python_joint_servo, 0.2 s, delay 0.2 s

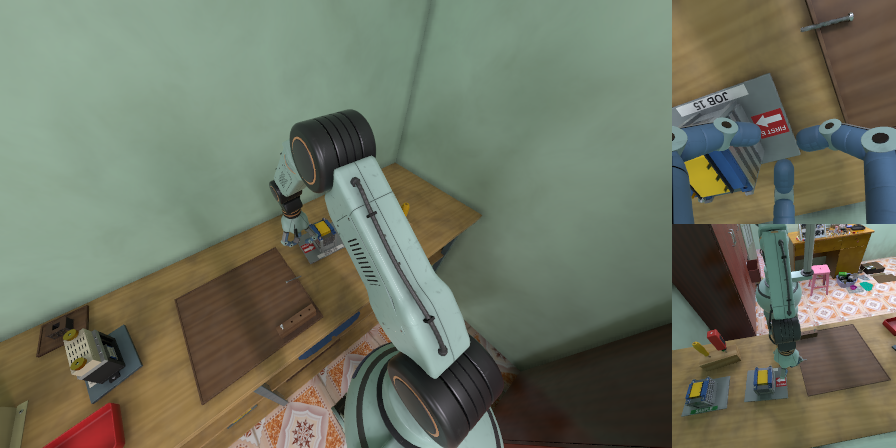R joints 2 42 93 -4 41 -35, 542 -31 108, -1 -5 -100, 80 59 -4, 31, tips 0 -30 133, 18 10 133, -18 10 133. Torso joints 316. Base. Camera 34 164 768, 55 -39 -73, -58 -82 0
arm.servo_j([0.033, 0.732, 1.616, -0.073, 0.722, -0.613])
arm.gripper.move(0.031)
arm.move_thumb(0.000, -0.030, 0.133)
arm.move_index(0.018, 0.010, 0.133)
arm.move_middle(-0.018, 0.010, 0.133)
torso.move(0.316)
base.move(0.000, 0.000, 0.000)

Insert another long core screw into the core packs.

arm.servo_j([-0.031, 0.729, 1.694, -0.118, 0.660, -0.245])
arm.gripper.move(0.021)
arm.move_thumb(0.000, -0.020, 0.133)
arm.move_index(0.014, 0.008, 0.133)
arm.move_middle(-0.014, 0.009, 0.133)
